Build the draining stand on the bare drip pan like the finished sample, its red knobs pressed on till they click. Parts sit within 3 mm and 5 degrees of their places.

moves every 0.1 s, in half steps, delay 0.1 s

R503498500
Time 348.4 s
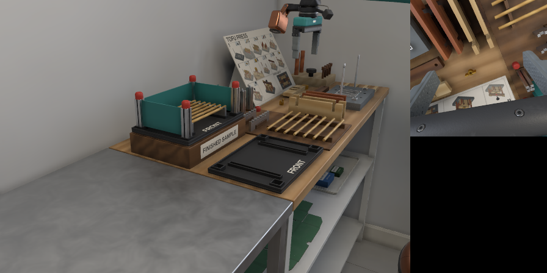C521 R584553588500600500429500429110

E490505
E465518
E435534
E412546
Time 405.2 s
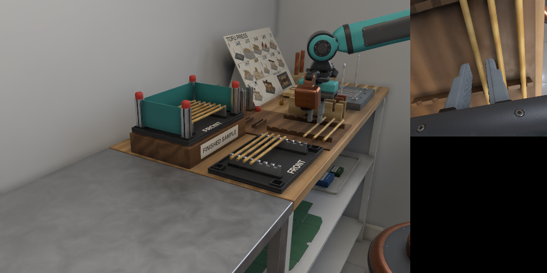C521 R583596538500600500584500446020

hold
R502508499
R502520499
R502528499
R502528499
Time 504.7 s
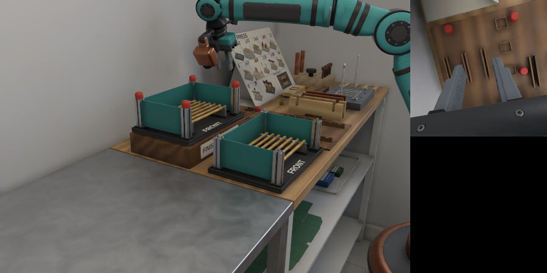C521 R515564592521592532583500445036

R497554634516498492500
R498584605513498494500
R499608578509498496500
R500622543
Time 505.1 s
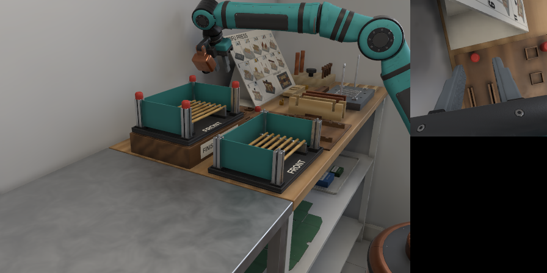C521 R514572614526589538584500445036

R502620521
R503598508
R504572502
R503542501
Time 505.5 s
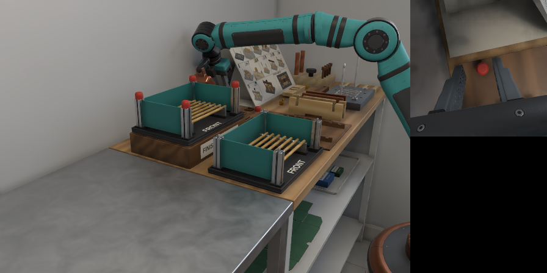C521 R513590619526587541584500446036

hold
R502506499500500500500
hold
hold
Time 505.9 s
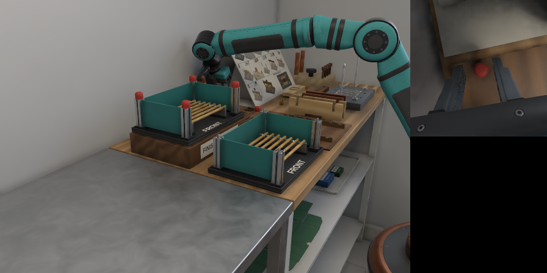C521 R513596619526587541584500446036

hold
E500502
E500517
R503496501 E500539
E500557
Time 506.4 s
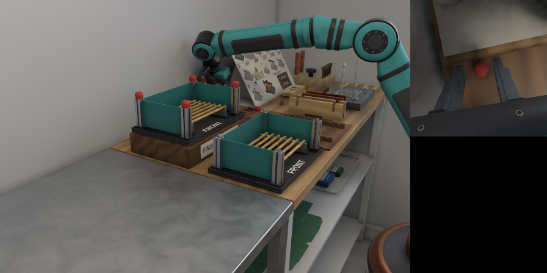C521 R513596619527587541584500446036

E500555
hold
hold
hold
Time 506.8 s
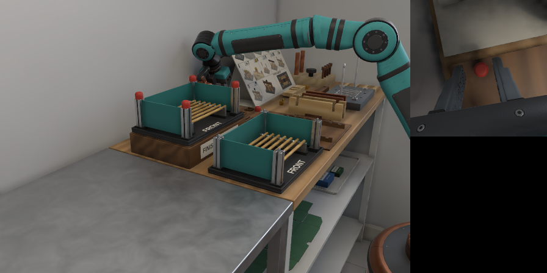C521 R513596619527587541584500446036

hold
hold
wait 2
R502512499
R502526499
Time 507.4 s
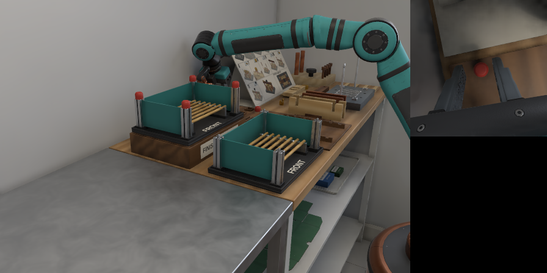C521 R513596619527587541584500446036

R502538499
R503538501
R504528499
hold
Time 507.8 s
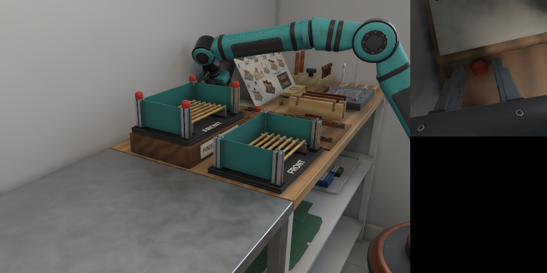C521 R513601619527587541584500446036

hold
hold
R502498499500500500464
hold
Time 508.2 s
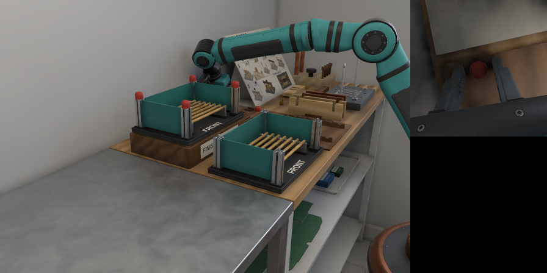C521 R513603619527587541584500446036

hold
R503496501
R503494501
R503480501
R503460498
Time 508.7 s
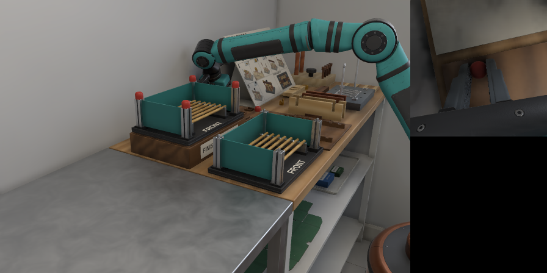C521 R513603619527587541584500446021

R505426490
R509398477
R516386451
R524386427
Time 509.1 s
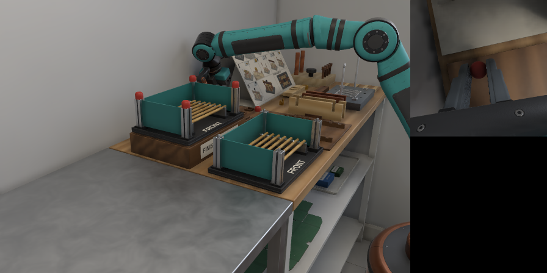C521 R514595618527587541584500446021

R532402398
R539420380
R541434368500502500500
R542442363
